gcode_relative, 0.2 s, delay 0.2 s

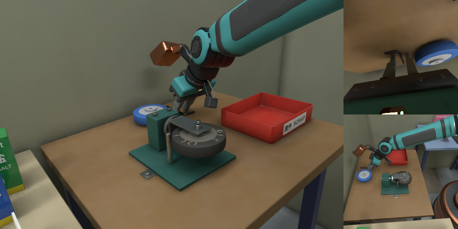R 930 -149 19, 59 -3 -81, 4 100 0, 26. Camera 382 297 296, 74 -55 -39, -62 -78 -6

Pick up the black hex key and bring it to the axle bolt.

G91 G1 X-0.4 Y-0.3 Z-0.5 A0.0 B0.0 C0.0 S0.0
